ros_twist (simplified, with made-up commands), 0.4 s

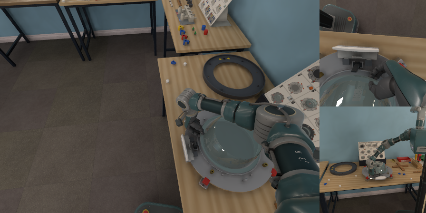R 480 -157 889, -31 -81 -51, 19 47 -86, 3, tips 16 46 120, 24 64 126, 6 64 127, -10 43 56, -22 42 51. Base. Camera 127 6 1597, 56 7 -82, 13 -99 0

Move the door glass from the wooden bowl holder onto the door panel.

twist: {linear: {x: 0.003, y: 0.005, z: -0.008}, angular: {x: 0.24, y: -0.08, z: 0.00}}
gripper: {position: 0.007}
thumb: {thumb_x: -0.003, thumb_y: -0.007, thumb_z: 0.000}
index: {index_x: 0.001, index_y: 0.004, index_z: 0.003}
middle: {middle_x: 0.001, middle_y: 0.003, middle_z: 0.002}
ring: {ring_x: 0.000, ring_y: 0.000, ring_z: 0.000}
little: {little_x: 0.000, little_y: 0.000, little_z: 0.000}
cmd_vel: {linear: {x: 0.000, y: 0.000}, angular: {z: 0.000}}
